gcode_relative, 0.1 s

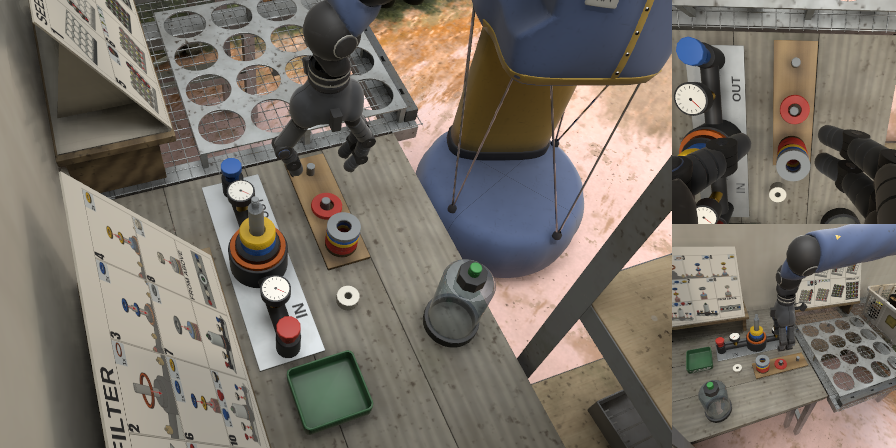R 568 -658 164, 0 0 -100, -25 97 0, 66, tips 0 -45 177, 15 43 178, -15 43 178. Base. Camera 1248 -737 981, -56 9 -82, 7 100 7

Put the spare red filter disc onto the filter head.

G91 G1 X-4.1 Y5.2 Z-20.8 A0.0 B0.0 C0.0 S65.9
